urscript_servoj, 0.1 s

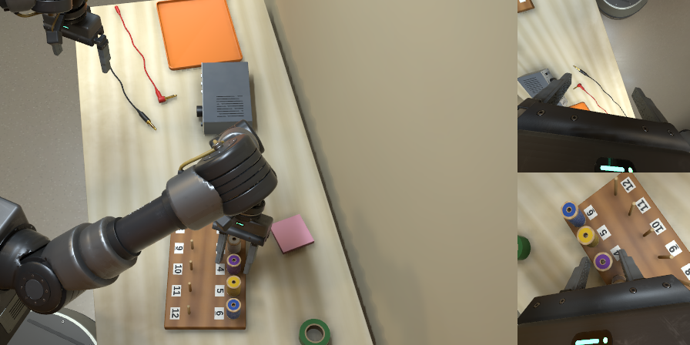R joints -37 138 9 115 -66 40 128, 320 -485 48, -50 -3 -87, -5 100 0, 53. L joints 138 -15 -123 60 -77 62 158, 527 -27 257, 0 0 -100, 0 100 0, 110. Torso joints 540. Camera -275 -755 1290, 54 21 -81, 40 -91 4
servoj([-0.6501, 2.4000, 0.1548, 2.0015, -1.1467, 0.6947, 2.2391]) # right
rq_move(133) # right
servoj([2.4061, -0.2655, -2.1512, 1.0534, -1.3394, 1.0854, 2.7661]) # left
rq_move(0) # left
set_torso([0.540])

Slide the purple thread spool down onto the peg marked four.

servoj([-0.5588, 2.4347, 0.1352, 1.9996, -1.1997, 0.7717, 2.1890]) # right
servoj([2.4063, -0.2625, -2.1472, 1.0572, -1.3402, 1.0817, 2.7680]) # left
